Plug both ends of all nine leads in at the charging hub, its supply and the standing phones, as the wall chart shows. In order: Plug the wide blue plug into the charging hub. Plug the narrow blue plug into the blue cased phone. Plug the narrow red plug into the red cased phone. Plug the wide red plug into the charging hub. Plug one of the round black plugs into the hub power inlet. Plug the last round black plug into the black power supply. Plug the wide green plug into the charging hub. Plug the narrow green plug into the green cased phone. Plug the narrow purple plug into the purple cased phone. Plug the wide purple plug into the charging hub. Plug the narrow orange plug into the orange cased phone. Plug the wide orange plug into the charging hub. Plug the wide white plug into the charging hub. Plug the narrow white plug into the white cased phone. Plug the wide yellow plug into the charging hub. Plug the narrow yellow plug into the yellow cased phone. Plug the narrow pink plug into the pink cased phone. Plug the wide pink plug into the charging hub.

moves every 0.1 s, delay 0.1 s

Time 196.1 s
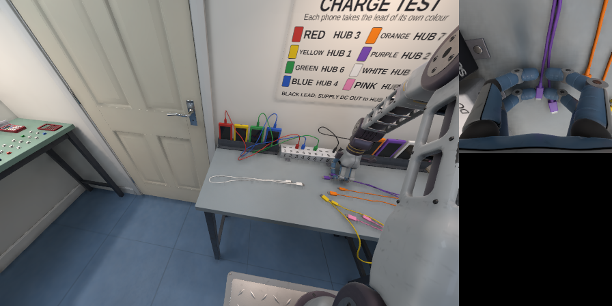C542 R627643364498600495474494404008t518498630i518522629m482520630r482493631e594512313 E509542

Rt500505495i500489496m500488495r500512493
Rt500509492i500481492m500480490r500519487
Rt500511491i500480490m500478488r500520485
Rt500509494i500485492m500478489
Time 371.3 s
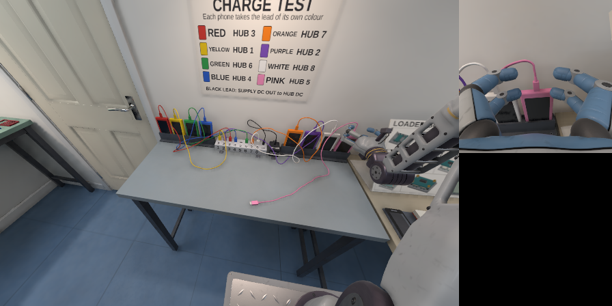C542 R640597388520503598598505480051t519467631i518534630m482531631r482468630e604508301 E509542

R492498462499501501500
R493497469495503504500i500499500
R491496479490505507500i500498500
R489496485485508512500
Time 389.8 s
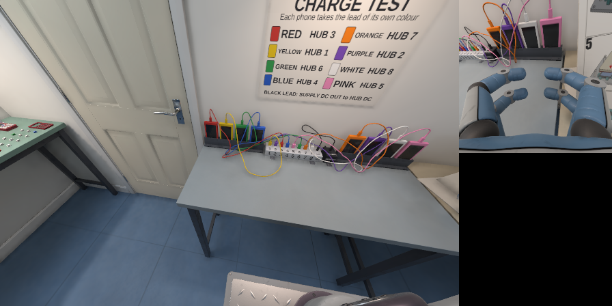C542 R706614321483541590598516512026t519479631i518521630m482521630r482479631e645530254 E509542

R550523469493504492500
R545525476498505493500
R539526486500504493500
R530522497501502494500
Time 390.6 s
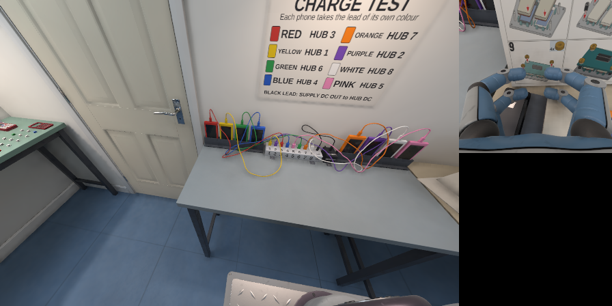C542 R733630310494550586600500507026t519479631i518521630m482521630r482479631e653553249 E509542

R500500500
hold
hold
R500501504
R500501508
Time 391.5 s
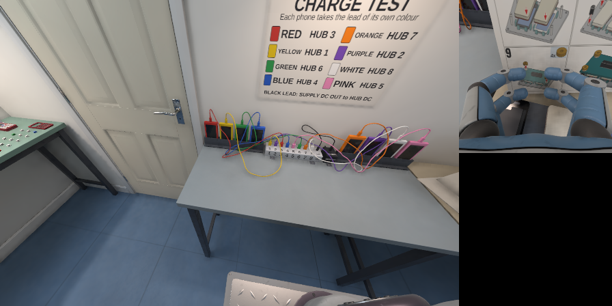C542 R732630316495550586600500506026t519479631i518521630m482521630r482479631e653554252 E509542

R500502510
R499501508
R499501505500501500500
R500500506
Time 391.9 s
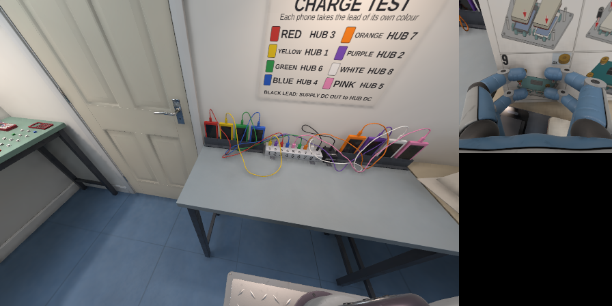C542 R732631320495550586600500506026t519479631i518521630m482521630r482479631e653555254 E509542

R500500507500502501500
R499500509500503500500
R499500510500503500500
R499500512500503500500
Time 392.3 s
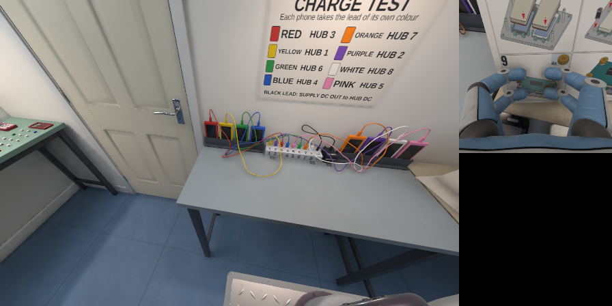C542 R732631322497550587600500503025t519479631i518521630m482521630r482479631e653554256 E509542

R499500514500504500500
R498500516500505500500
R498500517500505500500
R498501518500505500500
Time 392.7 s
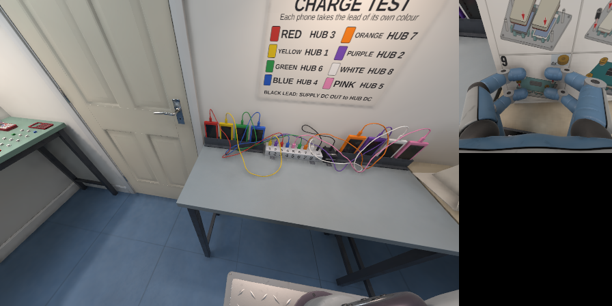C542 R732631328502550587600500497025t519479630i518521630m482521630r482479630e652551259 E509542

R498500518500505500500
R498500518500505500500
R499500517500505500500
R498501517500505500500
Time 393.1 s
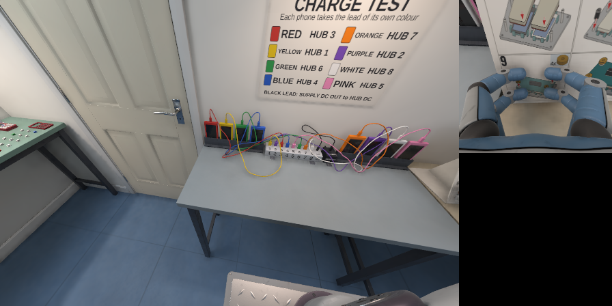C542 R731631335508550586600500491025t519479630i518521630m482521630r482479630e650548263 E509542

R499500515500504500500
R499500514500504500500
R499500512500503500500
R499500510500503499500r500499500
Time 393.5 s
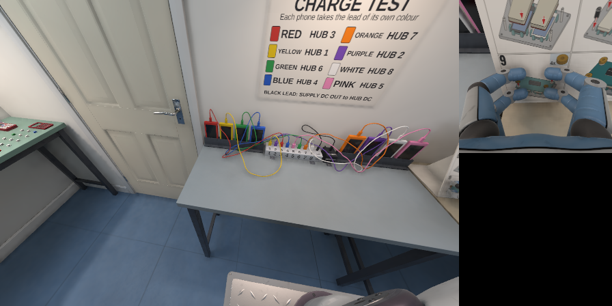C542 R731631341513550586599501485025t519479630i518521630m482521630r482479630e648546267 E509542

R499500508500502499500
R499500506500502500500
R500500504
hold
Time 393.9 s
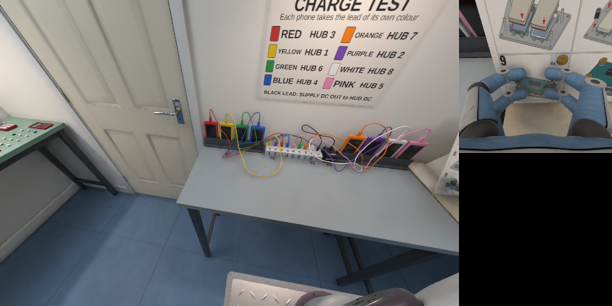C542 R730631344515550585598500482025t519479630i518521630m482521630r482479630e647545269 E509542

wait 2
R500500498t499496500i500504500m500503500r500497500
R499499496t499491500i500507500m500507500r500493500
R498497491t500489501i500510500m500509500r500491500
R497494484t500493501
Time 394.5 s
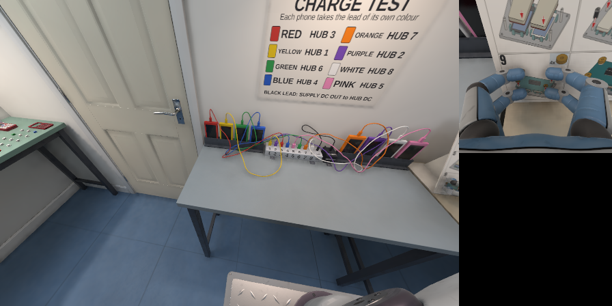C542 R730631344516550585598500482032t518476631i518524631m482523630r482476630e647544269 E509542

R496488474t500497500
R494482466t500500499m500502500
R493478460
R493477459
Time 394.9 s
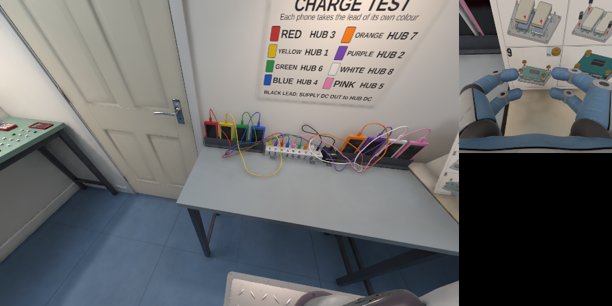C542 R729626334516550585598500482046t518469631i518531631m482530631r482470630e646537263 E509542

R494478464
R495482472
R497487483
R499493490
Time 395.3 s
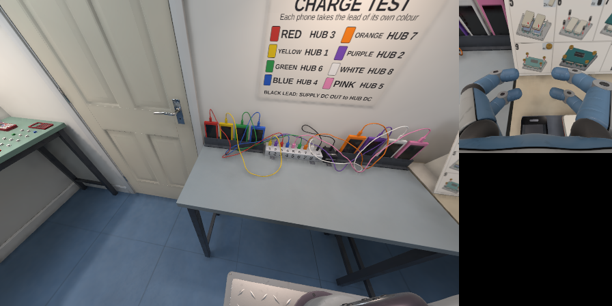C542 R726618320516550585598500482046t518469630i518531631m482531631r482469630e644528255 E509542

hold
R500500499
hold
hold
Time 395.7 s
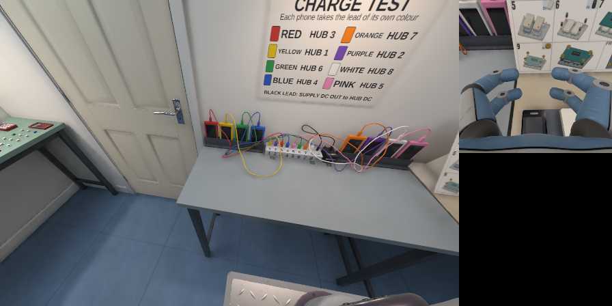C542 R726616317516550585598500482046t518469630i518531631m482531631r482469630e643526253 E509542

hold
hold
hold
hold
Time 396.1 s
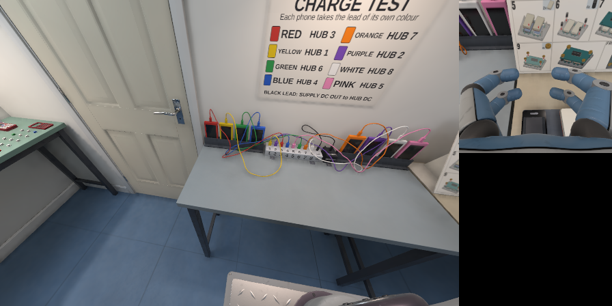C542 R726616317516550585598500482046t518469630i518531631m482531631r482469630e643526254 E509542

hold
hold
hold
hold
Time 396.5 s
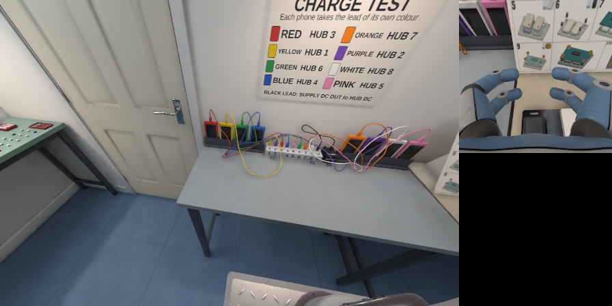C542 R726616317516550585598500482046t518469630i518531631m482531631r482469630e643526254 E509542

done
